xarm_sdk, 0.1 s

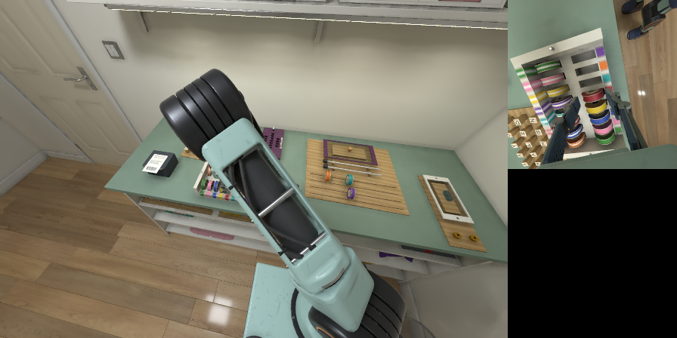R 427 360 879, 11 1 -99, -99 -2 -11, 59. Base. Camera -5 151 1564, 61 13 -78, 21 -98 0
arm.set_servo_cartesian([426.6, 360.0, 878.9, -173.8, 0.3, -88.9])
arm.set_gripper_position(364)
base.move(0.0, 0.0, 0.0)

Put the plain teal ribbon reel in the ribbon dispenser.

arm.set_servo_cartesian([430.0, 348.7, 921.6, -173.9, 0.3, -88.9])
arm.set_gripper_position(407)
